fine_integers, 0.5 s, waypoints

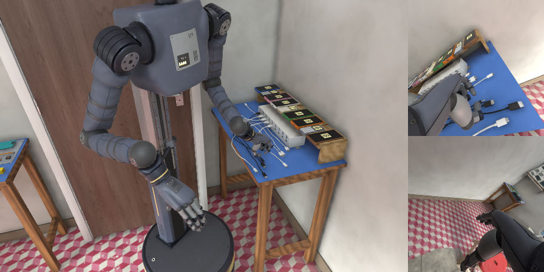R 341 -300 209, 0 0 -100, 99 17 0, 96, tips 15 -12 123, 21 106 124, 4 106 125, -13 107 122, -28 104 102. L 298 260 58, 6 7 -100, -43 -90 -9, 7, tips 18 -31 106, 18 -63 108, 7 -44 74, -10 -40 66, -21 -39 59. Base. Camera 752 -673 830, -55 64 -54, 78 62 -5
34059,-30013,20923,-20219,-24043,62,9600,1497,-1208,12305,2111,10571,12422,395,10637,12530,-1255,10676,12160,-2817,10440,10220,29841,25997,5801,-29823,6703,-645,725,1771,-3103,10644,1774,-6303,10807,653,-4353,7404,-957,-3994,6622,-2095,-3911,5947,0,0,0

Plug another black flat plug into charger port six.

34000,-30016,20930,-20218,-24038,58,9600,1492,-1200,12307,2112,10562,12425,393,10631,12533,-1256,10666,12164,-2816,10434,10224,31917,21715,3437,-29006,10283,-274,769,1775,-3095,10645,1697,-6333,10780,651,-4363,7424,-962,-3985,6617,-2069,-3909,5948,2,2,-4
